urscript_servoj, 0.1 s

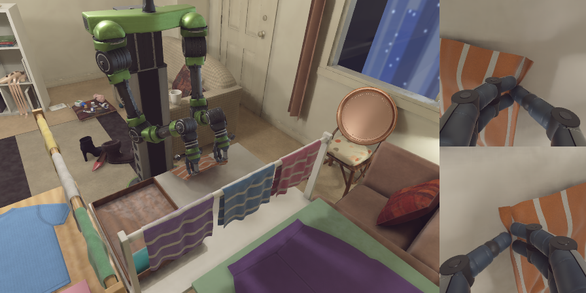R joints -20 12 111 -15 -89 -159, 536 -82 107, -6 0 -100, -99 9 6, 0, tips 0 -10 145, 12 6 147, -12 6 147. L joints -19 12 112 -11 -88 -164, 536 84 108, -6 1 -100, 100 0 -6, 0, tips 0 6 146, 12 -4 148, -12 -5 147. Torso joints 551. Base. Camera 1388 -613 1004, -63 51 -59, 60 80 5
servoj([-0.3508, 0.2072, 1.9422, -0.2624, -1.5555, -2.7804]) # right
rq_move(255) # right
set_thumb([0.000, -0.010, 0.145]) # right
set_index([0.012, 0.006, 0.147]) # right
set_middle([-0.012, 0.006, 0.147]) # right
servoj([-0.3347, 0.2010, 1.9514, -0.2001, -1.5366, -2.8707]) # left
rq_move(255) # left
set_thumb([0.000, 0.006, 0.146]) # left
set_index([0.012, -0.004, 0.148]) # left
set_middle([-0.012, -0.005, 0.147]) # left
set_torso([0.551])
set_base([0.000, 0.000, 0.0000])

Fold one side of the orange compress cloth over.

servoj([-0.3183, 0.2889, 1.7892, -0.2483, -1.4737, -2.7875]) # right
rq_move(254) # right
set_thumb([0.000, 0.012, 0.134]) # right
set_index([0.012, -0.012, 0.138]) # right
set_middle([-0.012, -0.012, 0.139]) # right
servoj([-0.3049, 0.2826, 1.7988, -0.1869, -1.4556, -2.8808]) # left
set_thumb([0.000, -0.018, 0.133]) # left
set_index([0.012, 0.017, 0.137]) # left
set_middle([-0.012, 0.013, 0.137]) # left
